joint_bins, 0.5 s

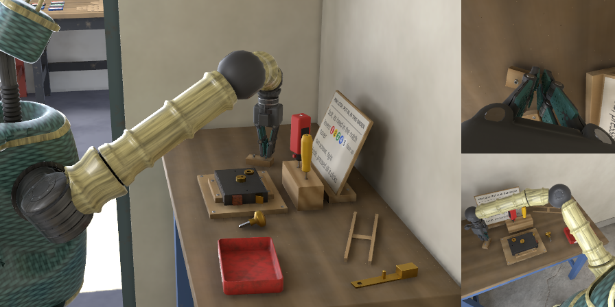R joints 122 10 53 78 -50 -71 12, 836 59 45, 0 1 -100, 62 -79 -1, 8. Torso joints 464. Base. Camera -382 -1690 852, 49 79 -36, 85 -53 0

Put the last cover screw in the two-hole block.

128 128 127 128 128 129 128 52 128 128 128 128
